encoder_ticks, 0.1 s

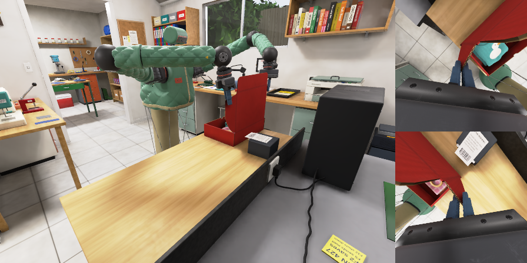R joints 112 54 -107 101 105 -77 -12, 809 -297 255, 11 17 -98, 83 -55 -1, 9. L joints 123 34 -123 100 116 -62 -5, 818 110 255, 11 -18 -98, -85 -52 0, 5. Torso joints 576. Base. Camera 1289 -1026 468, -63 67 -39, 73 68 -2
3325,2663,833,3198,3244,1170,1916,9,3451,2438,649,3180,3373,1343,1990,5,576,0,0,2048

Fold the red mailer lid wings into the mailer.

3337,2663,822,3216,3225,1176,2024,9,3471,2431,629,3196,3365,1360,2090,9,576,0,0,2048
